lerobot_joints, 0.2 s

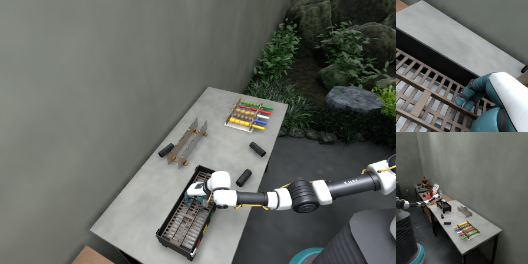R joints 66 1 39 -12 -65 34, 752 -271 98, 7 13 -99, 86 -51 0, 42, tips 14 18 124, 24 75 125, 6 76 125, -10 40 59, -19 36 58. Torso joints 293. Base. Camera 702 227 1030, 1 -72 -69, -100 4 -6
{"j1.pos": 66.1, "j2.pos": 1.2, "j3.pos": 39.5, "j4.pos": -11.6, "j5.pos": -65.0, "j6.pos": 33.9, "grip.pos": 44, "thumb_x.pos": 14.0, "thumb_y.pos": 18.0, "thumb_z.pos": 124.3, "index_x.pos": 23.9, "index_y.pos": 75.0, "index_z.pos": 125.3, "middle_x.pos": 6.3, "middle_y.pos": 75.6, "middle_z.pos": 125.4, "ring_x.pos": -10.1, "ring_y.pos": 39.8, "ring_z.pos": 58.8, "little_x.pos": -19.4, "little_y.pos": 36.2, "little_z.pos": 57.6, "t1.pos": 292.9, "forward.pos": 0.0, "left.pos": 0.0, "turn_left.pos": 0.0}

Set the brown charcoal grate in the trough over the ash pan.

{"j1.pos": 65.8, "j2.pos": 1.1, "j3.pos": 39.0, "j4.pos": -11.8, "j5.pos": -64.2, "j6.pos": 34.1, "grip.pos": 29, "thumb_x.pos": 17.0, "thumb_y.pos": 43.9, "thumb_z.pos": 117.7, "index_x.pos": 22.5, "index_y.pos": 60.0, "index_z.pos": 122.2, "middle_x.pos": 5.8, "middle_y.pos": 63.0, "middle_z.pos": 121.9, "ring_x.pos": -10.4, "ring_y.pos": 39.9, "ring_z.pos": 58.1, "little_x.pos": -18.5, "little_y.pos": 36.8, "little_z.pos": 57.6, "t1.pos": 293.1, "forward.pos": 0.0, "left.pos": 0.0, "turn_left.pos": 0.0}
